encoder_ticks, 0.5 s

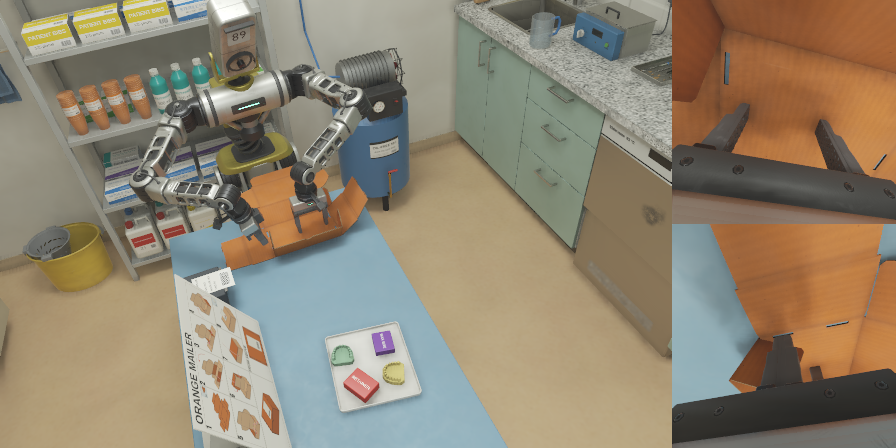R joints 75 38 -79 89 89 -77 -39, 492 -118 49, 2 31 -95, -100 4 -1, 0. L joints 95 18 -112 86 -84 70 64, 464 53 15, 0 0 -100, -5 -100 0, 80. Torso joints 399. Base. Camera 1748 -256 1165, -72 22 -66, 38 92 -11
2901,2479,1152,3063,3059,1168,1609,0,3124,2248,777,3027,1095,2846,2772,80,399,0,0,2048

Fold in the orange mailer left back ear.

2829,2736,1151,3350,3033,1256,1446,0,3112,2246,770,3018,1091,2836,2769,80,397,0,0,2048
